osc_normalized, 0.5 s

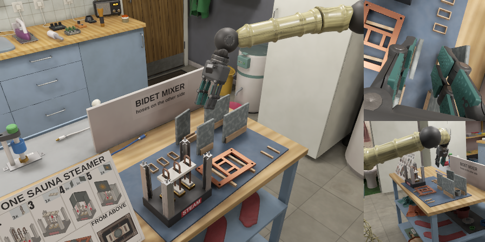R 792 -146 228, 5 43 -90, 99 -13 0, 34. Camera 221 668 788, 54 -64 -54, -77 -64 -2

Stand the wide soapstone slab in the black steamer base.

[0.230, -0.667, -0.144, -0.011, 0.003, -0.012, 0.39]
